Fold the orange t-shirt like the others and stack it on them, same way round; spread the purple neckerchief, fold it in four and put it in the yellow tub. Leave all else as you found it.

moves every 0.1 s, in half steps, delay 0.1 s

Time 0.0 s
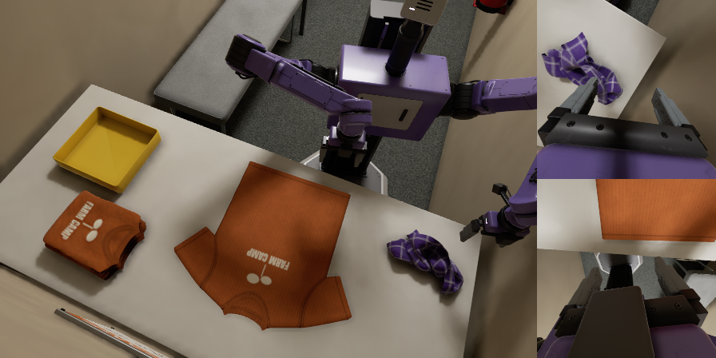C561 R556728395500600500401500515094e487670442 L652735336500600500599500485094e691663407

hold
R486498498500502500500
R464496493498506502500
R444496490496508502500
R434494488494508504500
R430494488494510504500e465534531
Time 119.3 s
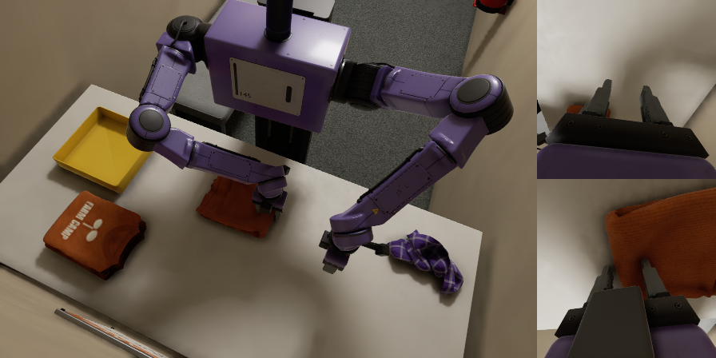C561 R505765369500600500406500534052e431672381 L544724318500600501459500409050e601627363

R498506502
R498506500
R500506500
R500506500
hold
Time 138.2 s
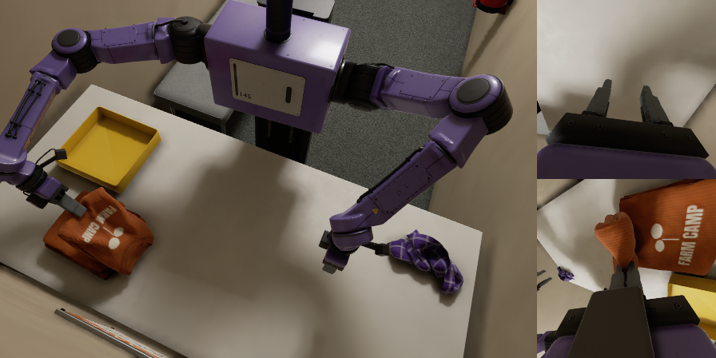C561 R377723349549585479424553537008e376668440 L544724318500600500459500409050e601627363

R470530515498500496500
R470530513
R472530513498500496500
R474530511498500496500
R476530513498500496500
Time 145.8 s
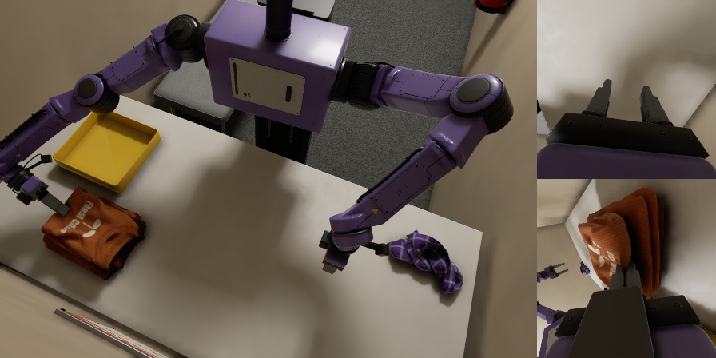C561 R353749360568562460445579527008e385689421 L544724318500600501459500409050e601626363

R500498500500500498513
R500498500500502498520
R498496498500500500500
R492496500502500504500e494492506
R484494504506500512500e473474533
R476492509509500518500e466460551
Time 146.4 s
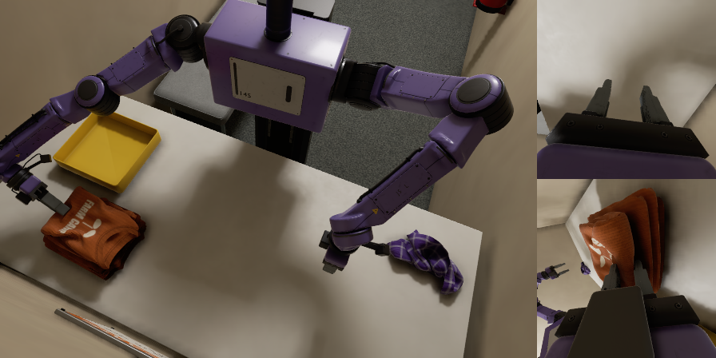C561 R352749360567563460444578528028e384687423 L544724318500600501459500409050e601627363

R472490513509500524500
R470490515511500528503
R470486513511500530500
R470480513513500530500
R476470511513500530500
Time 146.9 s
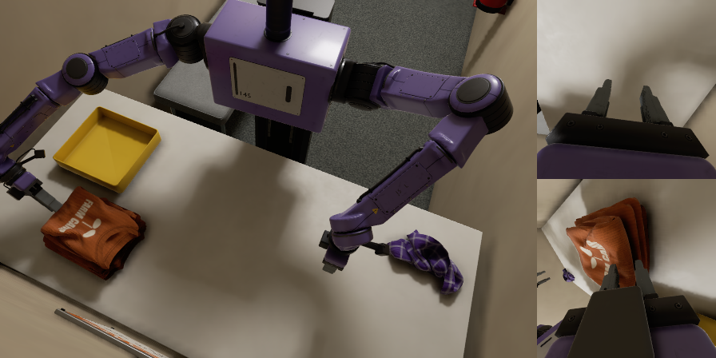C561 R346746363552579466429562534031e378677434 L544724318500600501459500409050e601627363

R484458510513500530504
R496446504511500528500
R506438498511500528508
R522434489515500528500
R535434479517498529511
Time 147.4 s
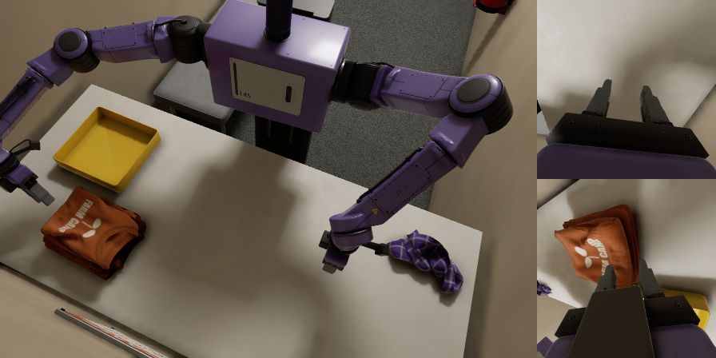C561 R343737365534591474418542539043e375668443 L544724318500600501459500409050e601627363

R549442469517498529500e500478504
R559450464517498527511
R565460458517498525500
R567468456515498522511
R565478456513498518500
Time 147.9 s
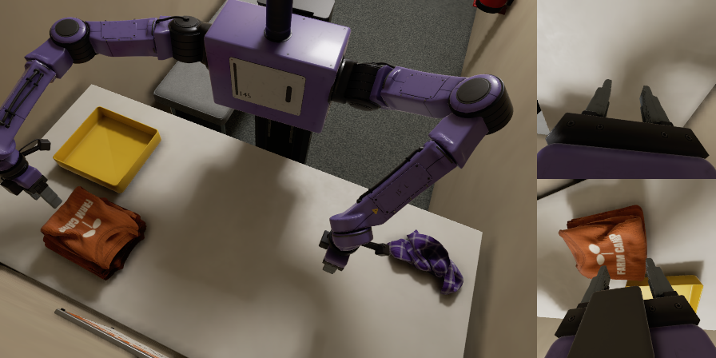C561 R356723356511599489411514543075e376661441 L544724318500600500459500409050e601627363

R559482458512500514507
R549488465510500512500
R537490471506500510500
R522496485
hold
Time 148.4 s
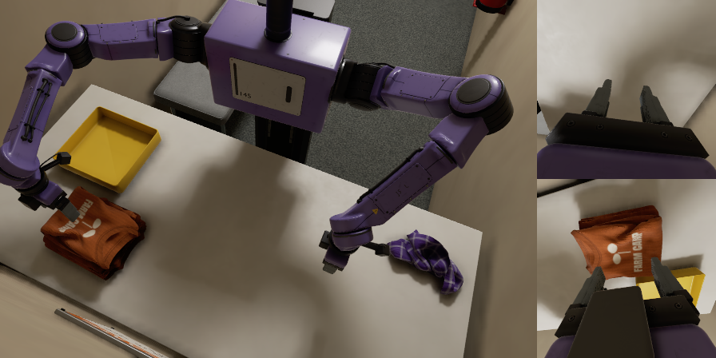C561 R367719348500600496410501543083e378657433 L544724318500600501459500409050e601627363

R502500500500500500500
R500500500
hold
R502498502500500500511
R516498514e496504516
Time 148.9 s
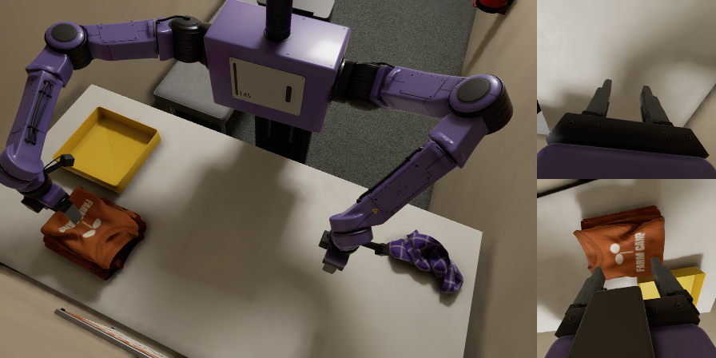C561 R368719347499600497410500543083e378657432 L544724318500600500459500409050e601627363

R533496533502500500500e491506532
R550494554502500498500e488504552
R562490566504500498500e488502560
R570492572e490504560
R572492570504500498500e492508558
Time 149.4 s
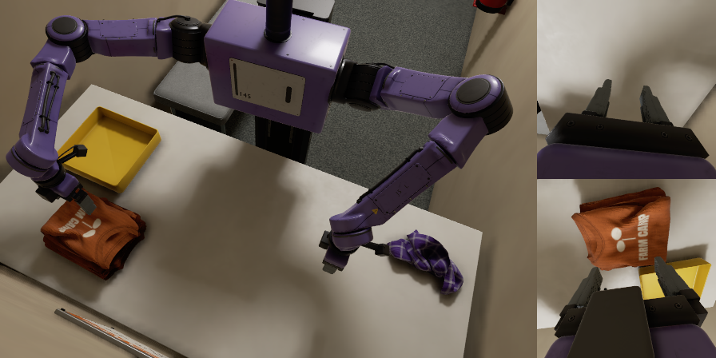C561 R378718357499600498410500543094e376658444 L544724318500600501459500409050e601627363

R562494562504498498500
R551494550
R529496531
R514498514
hold
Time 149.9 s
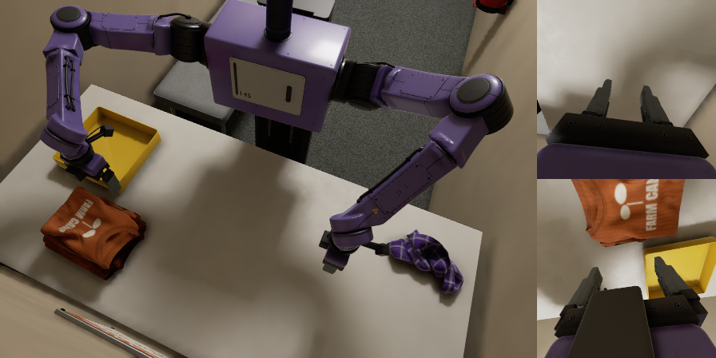C561 R390716369500600499409500542094e375659452 L544724318500600501459500409050e601627363

hold
hold
R490520494
R478540487502502498500
R470566483
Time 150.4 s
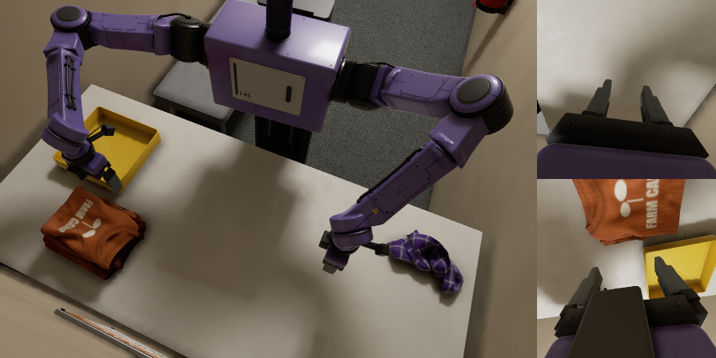C561 R389718368500600500409500542094e375660450 L544724318500600500459500409050e601627363

R469582481
R471600481
R472608483
R482598489e501524476
R490580496e500524484
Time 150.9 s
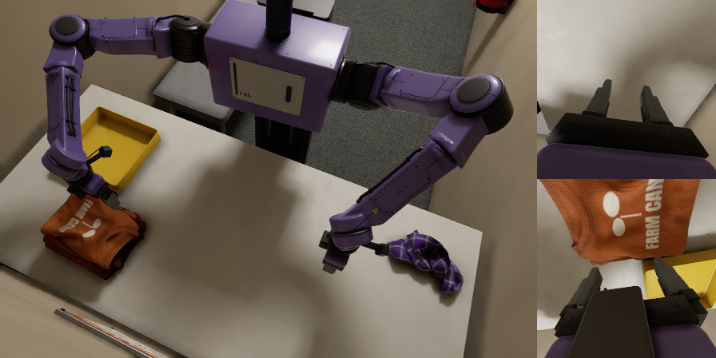C561 R382740364501600502410500543094e375663444 L544724318500600500459500409050e601627363

R498560498e500520490
R500544500
R500530500
hold
R500500502
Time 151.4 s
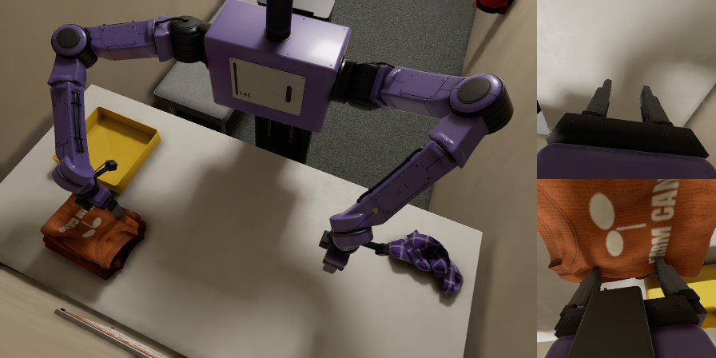C561 R382751364501600501410500543093e376666441 L544724318500600500459500409050e601627363

R500484502
R500462500
R496444502
R480452513
R459472529
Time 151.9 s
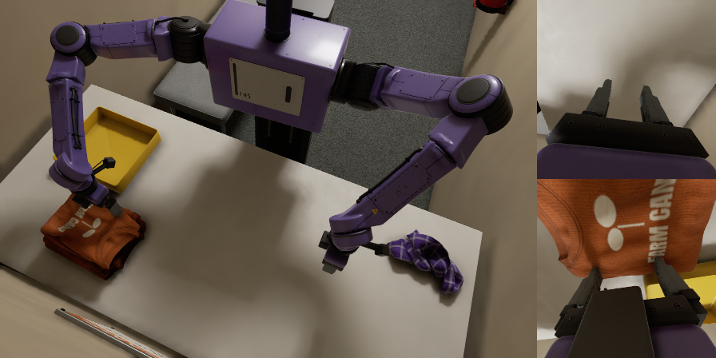C561 R381744364501600501410500543094e375664445 L544724318500600501459501409050e601627363

R447490538500500500500
R443500538
R461524527
R484546512
R498552502
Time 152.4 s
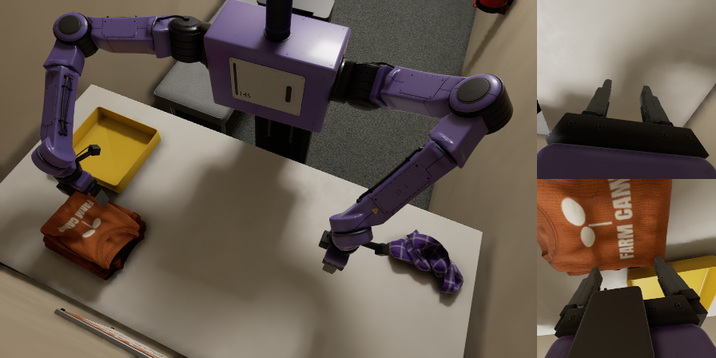C561 R371744371501600500410501543094e375665451 L544724318500600500459500409050e601627363

R502544498
R500530500
R500516500
R500498502
R500482500
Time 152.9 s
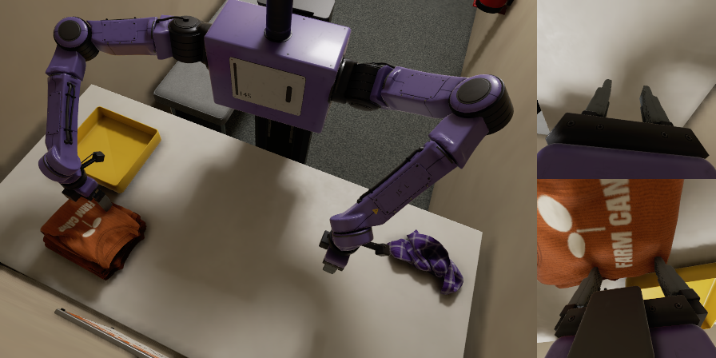C561 R371751371501600500410500543094e375666449 L544724318500600500459500409050e601627363

R500460500
R500438496e498498516
R502422486e500494504
R505418472e502482486
R507426462e501480470
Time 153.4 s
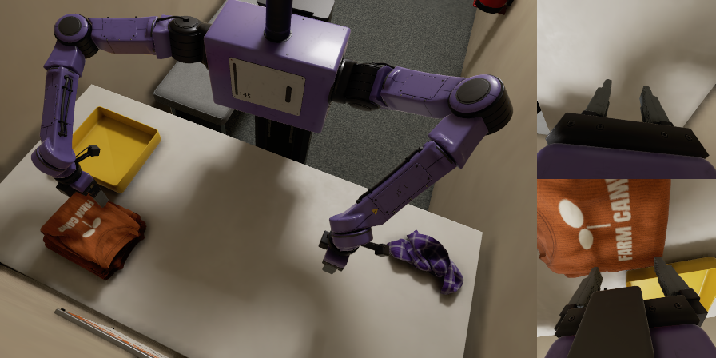C561 R371739370501600500410500543094e375664451 L544724318500600500459500409050e601627363

R509438456
R509448458
R507454458
R507454460
R507458462
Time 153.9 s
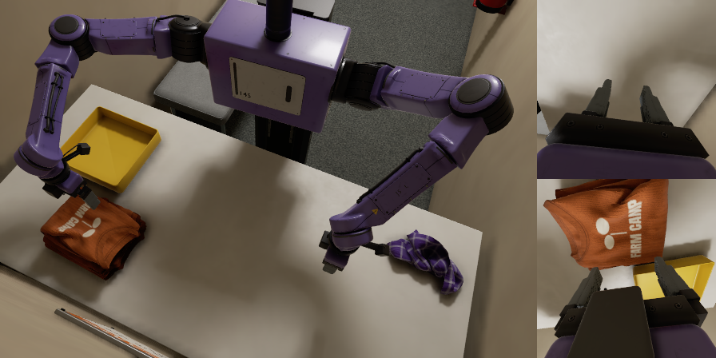C561 R373725360501600501410500543094e376660442 L544724318500600501459500409050e601626362

R505472474
hold
hold
hold
hold
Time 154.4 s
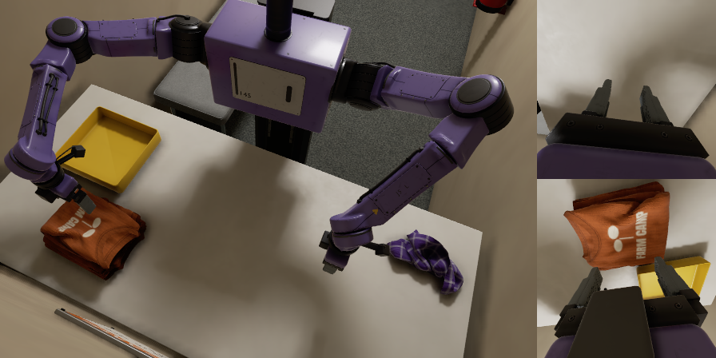C561 R374721356501600501410500543094e377658439 L544724318500600501459500409050e601626362

hold
R495510478
R489522458500498502500
R486536444
R486546442
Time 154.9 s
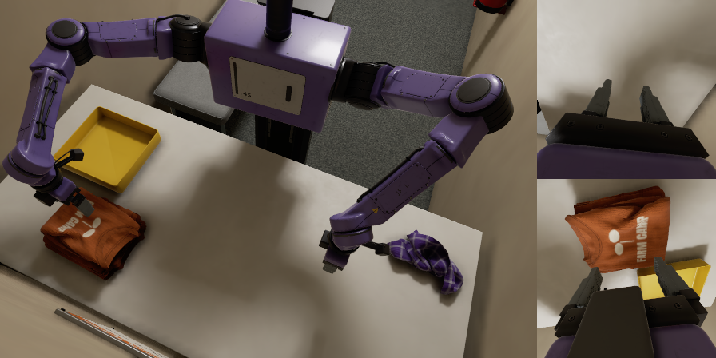C561 R372723351500600501409500543094e378658432 L544724318500600500459500409050e601626363

R486554442498500500500
R486560444
R486566444e528534435
R486572446e530544435
R491574462
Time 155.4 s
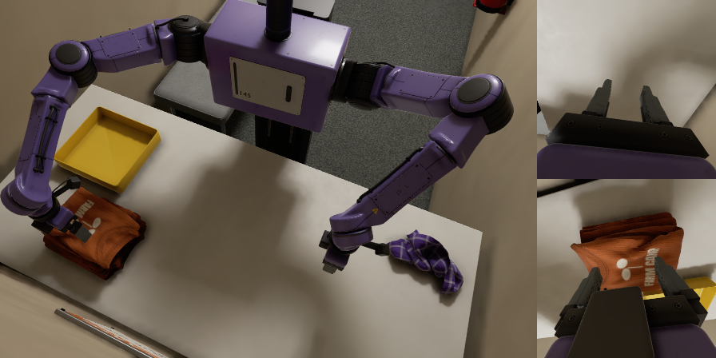C561 R369737338500600501409500542094e384665417 L544724318500600500459500409050e601627363

R495570482
R498558496
R500544502
R500530502
R500516500
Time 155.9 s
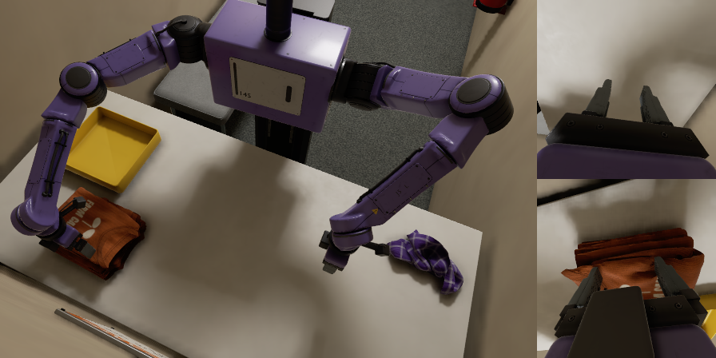C561 R368750334500600500409500542094e387670412 L544724318500600500459500409050e601626363

R500500500
R500482500
R498460500
R496444502
R478452513e487482518
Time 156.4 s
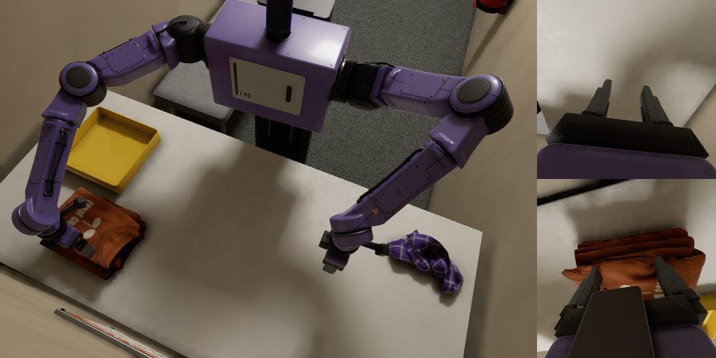C561 R368747334500600500409500542094e386667413 L544724318500600501459501409050e601626363

R457472523e487496522
R443490530e489504520
R441500530e491508518
R459522521
R482546509
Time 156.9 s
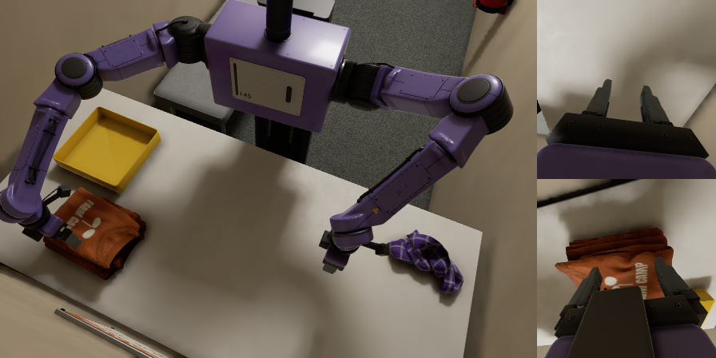C561 R359741339500600500409500542094e384667417 L544724318500600500459500409050e601627363

R498552502
R500544500
R500530500
hold
R500500500
